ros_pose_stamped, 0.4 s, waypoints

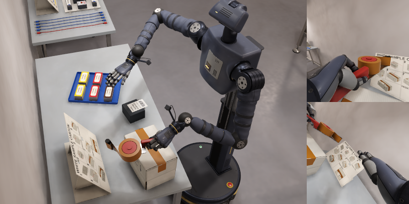R 537 -270 340, 37 18 -91, 82 40 41, 29, tips 56 104 74, 27 143 97, 4 154 102, -17 145 98, -40 122 86. L 579 158 314, 63 -30 -72, -71 -60 -37, 13, tips 30 -27 124, 16 -55 125, 5 -54 122, -8 -35 102, -27 -23 53. Base. Camera 1052 1057 1648, -34 -62 -71, -89 46 2
right_pose: {position: {x: 0.5370, y: -0.2701, z: 0.3404}, orientation: {x: 0.517, y: 0.830, z: 0.177, w: 0.111}}
right_gripper: {position: 0.0293}
right_thumb: {thumb_x: 0.0558, thumb_y: 0.1040, thumb_z: 0.0742}
right_index: {index_x: 0.0268, index_y: 0.1430, index_z: 0.0967}
right_middle: {middle_x: 0.0042, middle_y: 0.1535, middle_z: 0.1019}
right_ring: {ring_x: -0.0175, ring_y: 0.1447, ring_z: 0.0978}
right_little: {little_x: -0.0400, little_y: 0.1224, little_z: 0.0855}
left_pose: {position: {x: 0.5789, y: 0.1578, z: 0.3139}, orientation: {x: -0.812, y: 0.446, z: -0.375, w: 0.022}}
left_gripper: {position: 0.0126}
left_thumb: {thumb_x: 0.0295, thumb_y: -0.0269, thumb_z: 0.1243}
left_index: {index_x: 0.0162, index_y: -0.0552, index_z: 0.1247}
left_middle: {middle_x: 0.0052, middle_y: -0.0537, middle_z: 0.1225}
left_ring: {ring_x: -0.0081, ring_y: -0.0353, ring_z: 0.1022}
left_little: {little_x: -0.0266, little_y: -0.0231, little_z: 0.0533}
base: {forward: 0.0000, left: 0.0000, turn_left: 0.000}

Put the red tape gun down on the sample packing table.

right_pose: {position: {x: 0.5367, y: -0.2694, z: 0.3406}, orientation: {x: 0.517, y: 0.830, z: 0.178, w: 0.112}}
right_thumb: {thumb_x: 0.0557, thumb_y: 0.1043, thumb_z: 0.0744}
right_index: {index_x: 0.0268, index_y: 0.1426, index_z: 0.0970}
right_middle: {middle_x: 0.0043, middle_y: 0.1528, middle_z: 0.1027}
right_ring: {ring_x: -0.0176, ring_y: 0.1444, ring_z: 0.0981}
right_little: {little_x: -0.0400, little_y: 0.1223, little_z: 0.0856}
left_pose: {position: {x: 0.5722, y: 0.1456, z: 0.3090}, orientation: {x: -0.815, y: 0.425, z: -0.392, w: 0.031}}
left_gripper: {position: 0.0004}
left_thumb: {thumb_x: 0.0130, thumb_y: -0.0567, thumb_z: 0.1133}
left_index: {index_x: 0.0184, index_y: -0.0416, index_z: 0.1192}
left_middle: {middle_x: 0.0046, middle_y: -0.0521, middle_z: 0.1214}
left_ring: {ring_x: -0.0049, ring_y: -0.0292, ring_z: 0.0978}
left_little: {little_x: -0.0265, little_y: -0.0224, little_z: 0.0536}
